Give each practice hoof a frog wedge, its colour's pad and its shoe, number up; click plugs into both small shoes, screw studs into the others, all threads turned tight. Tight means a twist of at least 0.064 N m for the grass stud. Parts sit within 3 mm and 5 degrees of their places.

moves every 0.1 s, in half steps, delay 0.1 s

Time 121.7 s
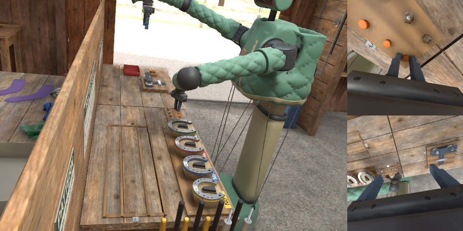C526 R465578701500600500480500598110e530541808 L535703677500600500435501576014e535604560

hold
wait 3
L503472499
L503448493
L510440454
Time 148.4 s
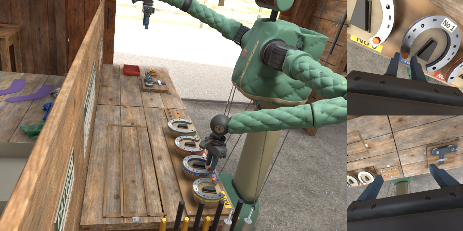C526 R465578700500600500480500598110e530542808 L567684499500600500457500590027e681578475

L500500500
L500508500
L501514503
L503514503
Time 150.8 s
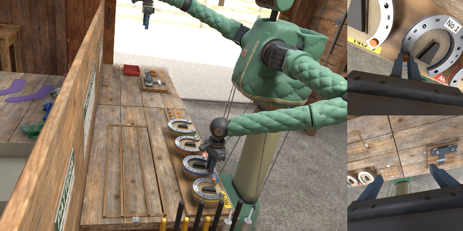C526 R465578700500600500480500598110e530542808 L567687498500600500457500590013e680578475

L501498503
L501500503500500500513
hold
hold
L502498501
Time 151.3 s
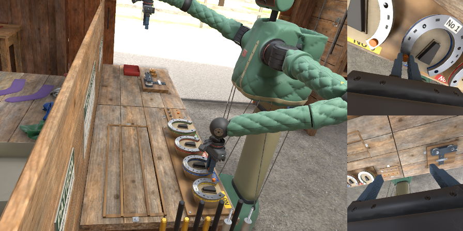C526 R465578700500600500480500598110e530542808 L567688499500600500457500590017e680578475

L501494503
L501470509
L499448523500502500505
L491452565500504500500
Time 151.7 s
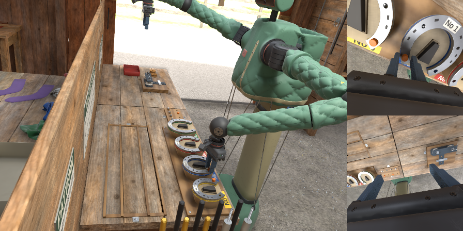C526 R465578700500600500480500598110e530542808 L567686499500600500457500590026e680578475

L484472605500506500500
L476486630500506500500
L475494637500506500500
L477500637500508500500e391506493
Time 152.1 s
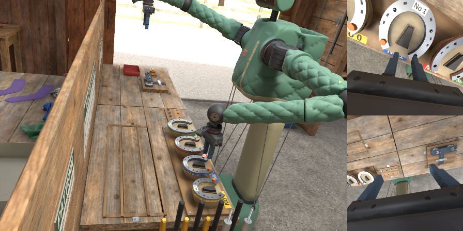C526 R465578700500600500480500598110e530542808 L564679517500600500460500592031e674578474

L479500634500508500500e383502496
L478498636500506500500e370502502
L479500632502506501500
L478502636502508501500
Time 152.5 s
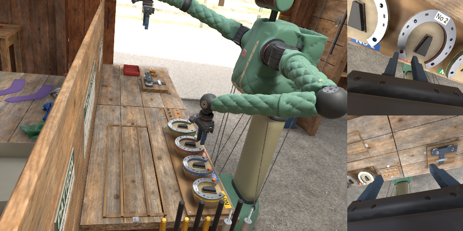C526 R464579700500600500480500598110e529542808 L559680546500600499465501594031e652578474

L479504634500508500500
L478502636500508500500e342518538
L478502636502506501500e346516546
L478500636502506501500e346518557
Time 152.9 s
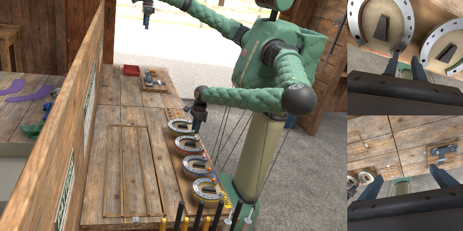C526 R465578700500600500480500598110e530542808 L554681574500600499470501595031e623582478

L477502637500508500500e344524567
L479502634500508500500e354528573
L478504636502508501500e358528585
L479506632502506501500
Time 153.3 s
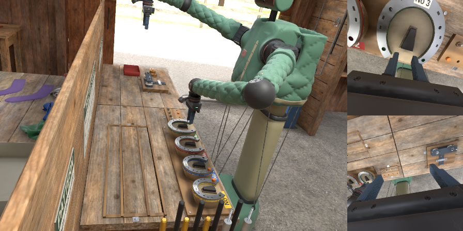C526 R464579700500600500480500598110e530542808 L548682602500600499475501597031e592586491

L479516627500506500500
L482538620500506500500
L484554605502506501500
L490556574502504501500
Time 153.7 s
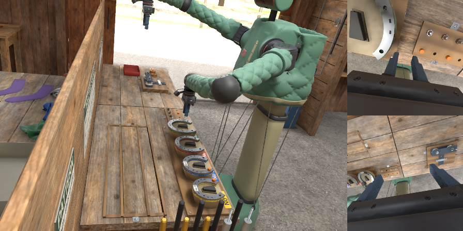C526 R464579701500600500480500598110e530541808 L543686629500600499479501598031e566594512

L494546543
L500524517e484516524
L503508503
hold
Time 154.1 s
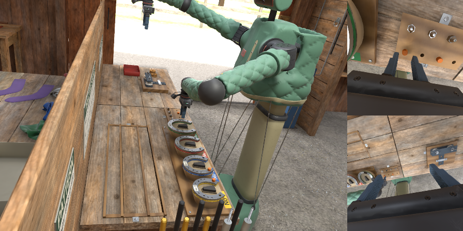C526 R464579701500600500480500598110e530541808 L542696641500600500481500598031e558602522

L503498497500502500500
hold
hold
hold
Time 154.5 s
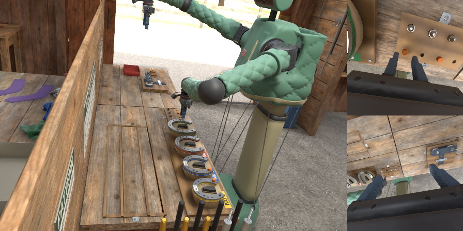C526 R465578701500600500480500598110e530541808 L542696641500600500482500598031e557602522

hold
L501498496
L502498494
hold
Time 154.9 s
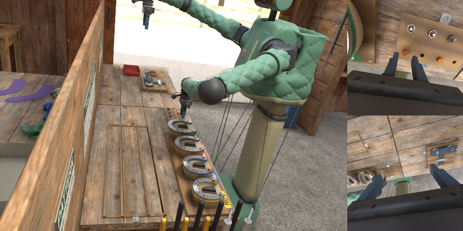C526 R465578701500600500480500598110e530541808 L541696640500600500482500598031e558602522

hold
hold
L503512499
L503526499
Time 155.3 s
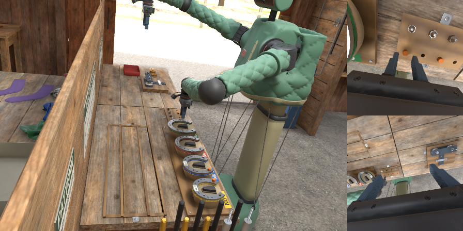C526 R465578701500600500480500598110e530541808 L541696640500600500482500598031e558602522

L503532499
L503526499
L503514499
L503504499
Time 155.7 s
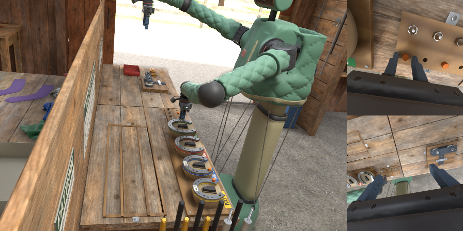C526 R464579701500600500480500598110e530541808 L542703640500600500482500598031e558605523

hold
L503498499500500500469
hold
hold
hold
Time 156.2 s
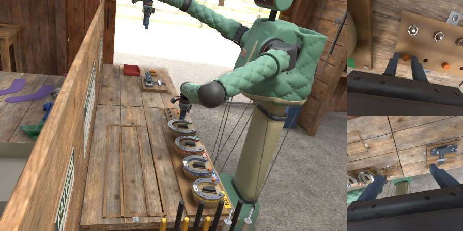C526 R465578701500600500480500598110e530541808 L542703640500600500482500598021e558606523

hold
hold
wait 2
L503474499
L504448491
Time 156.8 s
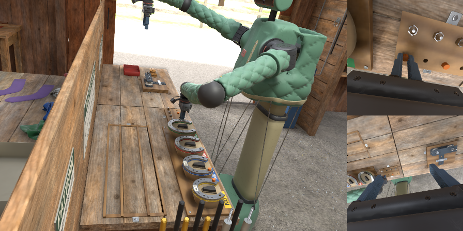C526 R465579701500600500480500598110e530541808 L542703640500600500482500598013e558606523

L509430461
L516424427
L521426399e574436411
L522434386e589434407
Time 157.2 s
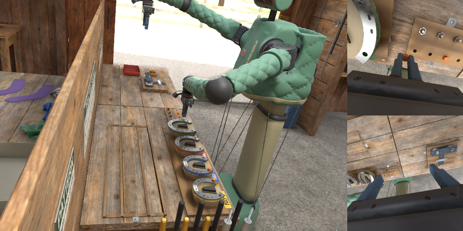C526 R464579701500600500480500598110e530541808 L543688630500600500482500598013e564597514

L525452379
L525468372
L526484370
L524492370e630476427
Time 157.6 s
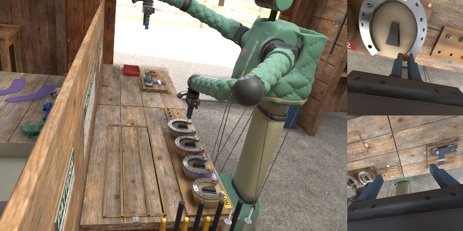C526 R465578701500600500480500598110e530541808 L548680605500600500482500598013e587586494

L526494366e636476436
L527494369e633478448
L525494372e627478458
L524494370
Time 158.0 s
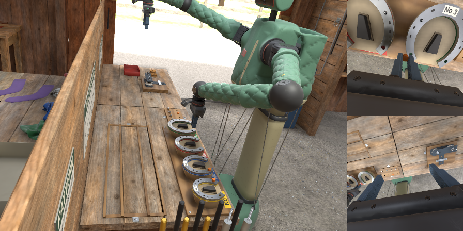C526 R465578700500600500480500598110e530541808 L553679580500600500482500598013e617581480

L524492370
L525492372
L526494370
L526494370
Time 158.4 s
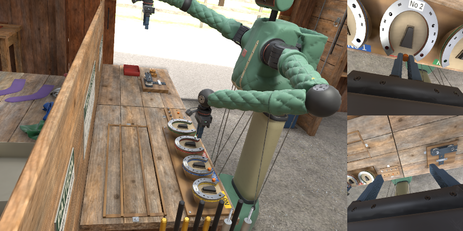C526 R465578700500600500480500598110e530541808 L558678549500600500482500598013e646578474

L524498376
L521504388
L515522424
L509536462
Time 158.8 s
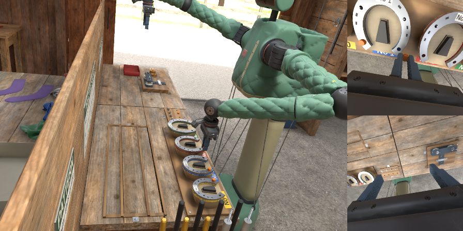C526 R465578700500600500480500598110e530541808 L563679524500600500482500598013e669578474

L502526490
hold
hold
L503496503
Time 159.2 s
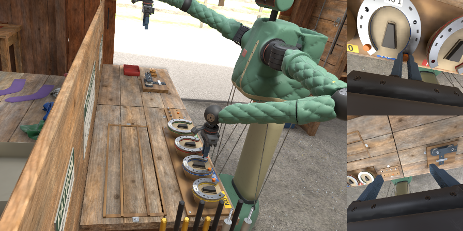C526 R464579700500600500480500598110e529542808 L563684521500600500482500598013e670578474

hold
hold
L500496504
L499496508
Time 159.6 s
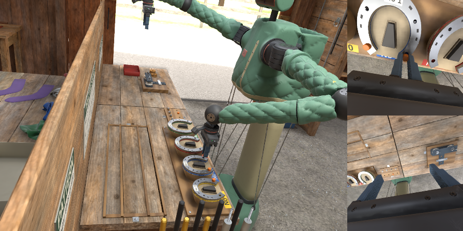C526 R465578700500600500480500598110e530541808 L564684521500600500482500598013e670578474

hold
hold
hold
hold
L503502503
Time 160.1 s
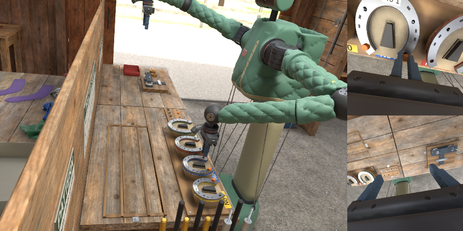C526 R465578700500600500480500598110e530541808 L563684522500600500482500598013e669578474

L503508503
L501514503
L502516501
L502512501
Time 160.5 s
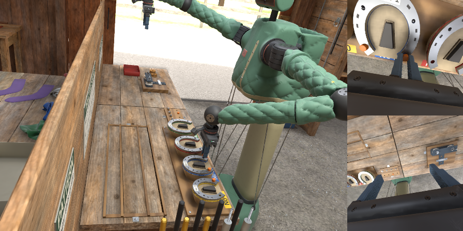C526 R465578700500600500480500598110e530541808 L563686522500600500482500598013e668578474

hold
hold
hold
L501498503500500500510
L501498503500500500508
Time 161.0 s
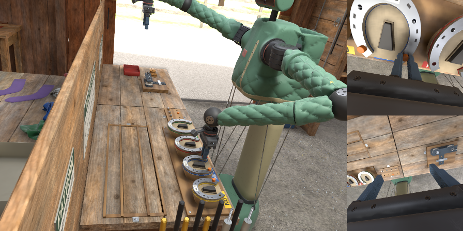C526 R465578700500600500480500598110e530541808 L563688522500600500482500598013e668579474

hold
hold
hold
hold
L503486503
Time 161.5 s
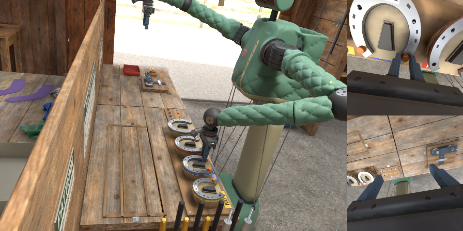C526 R465578700500600500480500598110e530541808 L563688522500600500482500598021e668579474

L501472503
L501470503
hold
L501496503
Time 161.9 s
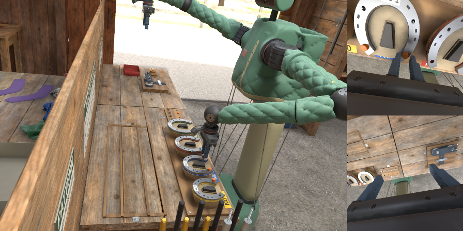C526 R465578700500600500480500598110e530541808 L563684522500600500482500598021e669578474

L500500500500500500486
hold
L501496503
hold
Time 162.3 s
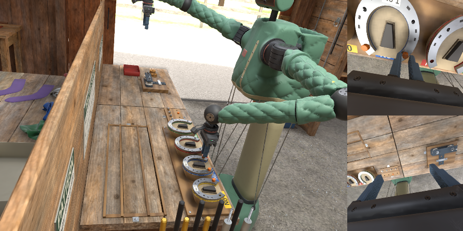C526 R465578700500600500480500598110e529541808 L563684521500600500482500598006e669578474

hold
L503502503
L501506503
L502506501
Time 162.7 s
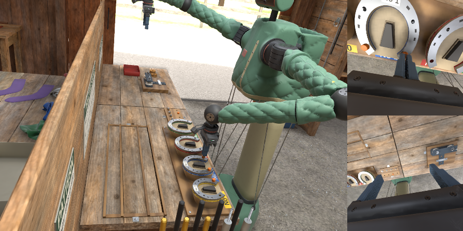C526 R465578700500600500480500598110e530541808 L563684522500600500482500598004e669578474

L502502501
L502500501
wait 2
L501506503
L501514503
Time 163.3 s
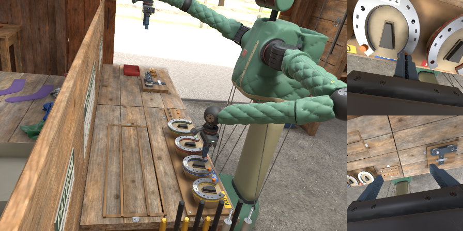C526 R465578700500600500480500598110e529541808 L563685522500600500482500598004e669578474

L501520503
L502526501
hold
hold
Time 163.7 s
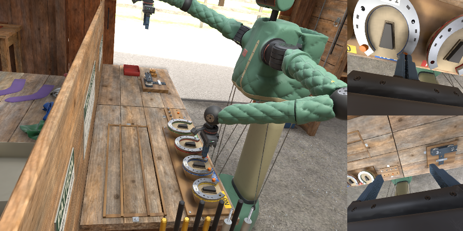C526 R465578700500600500480500598110e529541808 L563685522500600500482500598004e668578474

L502520501
L502512501
L502506501
L502502501
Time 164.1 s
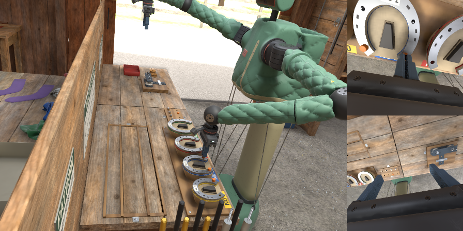C526 R465579700500600500480500598110e529542807 L563685522500600500482500598004e668579474

hold
hold
hold
hold
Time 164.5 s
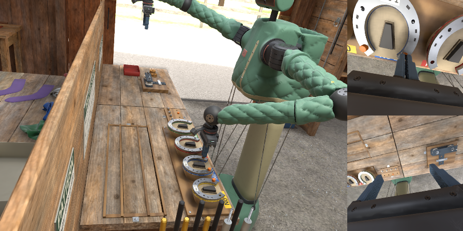C526 R465578700500600500480500598110e529541808 L563685522501600500482500598004e668579474

L501494503
L501488503499500502522
L501488503
hold
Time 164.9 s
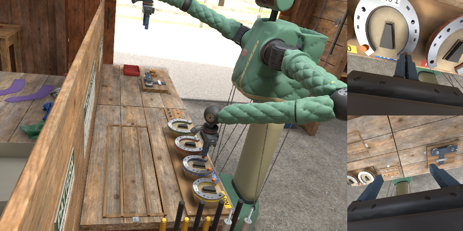C526 R464578700500600500480500598110e529541808 L563685522500600500482500598004e669578474

L503494503
hold
hold
L502500501
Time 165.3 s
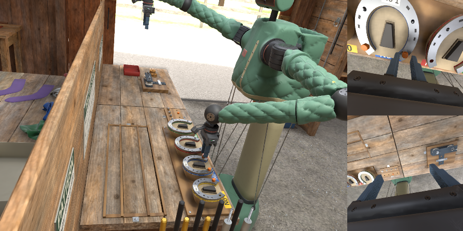C526 R465578700500600500480500598110e530541808 L563684522500600500482500598026e669578474

L504508501
L504514501
L503514503
L503510503
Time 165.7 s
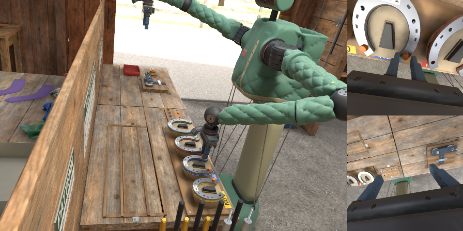C526 R465578700500600500480500598110e529541808 L563686522500600500482500598026e669579474

hold
hold
L501496503500498500474
hold
